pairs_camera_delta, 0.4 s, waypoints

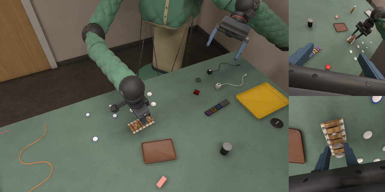R -14 94 866, 14 58 80, -54 -64 55, 32. L 312 -184 817, -47 88 -1, -88 -47 11, 110. Camera 766, 0 -65 -76

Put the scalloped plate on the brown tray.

R: position x=+0 y=+14 z=+16 rotation rx=+0.0 ry=-0.4 rz=-0.3 | L: position x=+0 y=+0 z=+0 rotation rx=-0.1 ry=+0.0 rz=+0.0
